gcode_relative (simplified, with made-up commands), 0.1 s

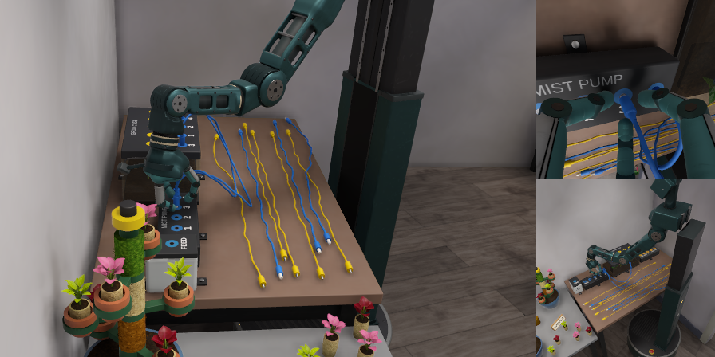R 533 115 860, -30 -20 -93, -71 -60 36, 32, tips 0 -24 152, 21 12 153, -21 12 153. Base. Camera 954 1228 1529, -46 -77 -45, -88 47 8

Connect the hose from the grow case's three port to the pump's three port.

G91 G1 X-0.6 Y-0.6 Z1.0 A1.4 B-2.0 C0.0 S32.1
